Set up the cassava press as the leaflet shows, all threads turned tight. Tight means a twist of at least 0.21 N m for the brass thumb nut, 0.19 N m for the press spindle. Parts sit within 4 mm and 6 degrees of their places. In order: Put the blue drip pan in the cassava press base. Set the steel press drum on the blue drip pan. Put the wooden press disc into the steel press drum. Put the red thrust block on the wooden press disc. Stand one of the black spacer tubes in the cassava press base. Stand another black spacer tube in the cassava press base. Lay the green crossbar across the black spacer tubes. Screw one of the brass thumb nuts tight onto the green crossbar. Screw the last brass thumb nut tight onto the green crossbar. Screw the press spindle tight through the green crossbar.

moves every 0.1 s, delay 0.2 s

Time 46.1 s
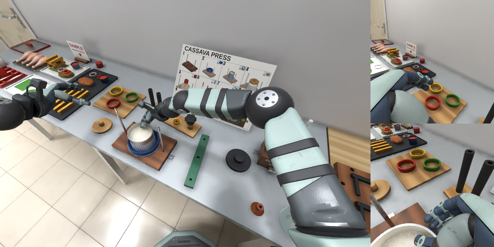C550 R457624357434571474491526596021t513523604i518556605m504555605r489556602e547557310 L416585350563558552563500423081t513509604i520413604m505412605r492466556e377564242 E497550

R514483499501501500500e513491499 L479538509498501504500t500489500i500511500m500510500
R527485499501502501500e526492499 L477542511497501504500t500489500i500511500m500511500
R539485499501503501500e537490497 L478542511497501504500t500494500i500506500m500511500
R548484498502504501500 L479542511498502504500t500494500i500505500m500511500
R552483497503505501500 L478543511498502504500t500495500i500504500m500505500e503506517
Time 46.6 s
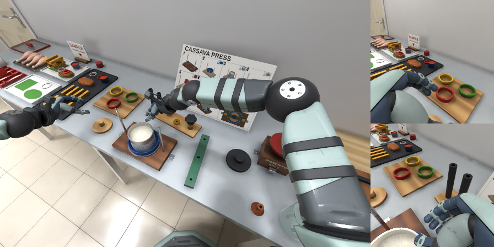C550 R468614357433571477494525597021t513523604i518556605m504555605r489556602e560550309 L404607356561564547562500421049t513491604i520431605m505427605r492466556e377567245 E497550

R551485497503506501500 L477541510498501504500t500501500i500501500e504509519
R550485497503506501500 L479538509498501503500t500493500i499504500m500503500r500500499
R551485497502506501500 L484529507498501502500t500499500i500501500m500501500r500501500
R552484497503507502500 L489520505498500502500t500496500i500502500m500502500r500501500
R552484497503507502500 L496510502t500501500i500499500r500500501
